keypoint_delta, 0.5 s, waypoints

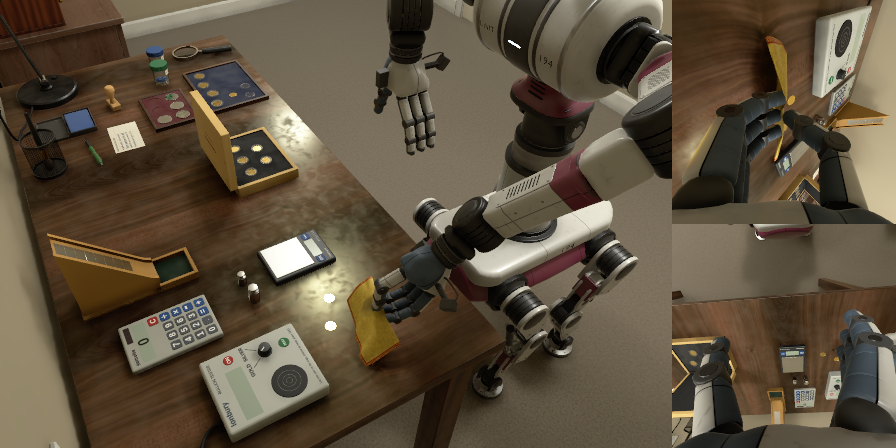R 124 641 944, 0 100 0, 49 0 -87, 126, tips 0 -75 145, 23 74 147, 0 74 147, -23 74 147. L 82 821 632, -68 72 -17, -70 -70 -17, 0, tips 0 8 143, 23 -7 145, 0 -9 146, -23 -7 145. Camera 889, 0 70 72, 100 0 0

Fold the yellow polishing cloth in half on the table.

R500500500 L578532519480474496482484496t500499500i500500500m500503499r500500500
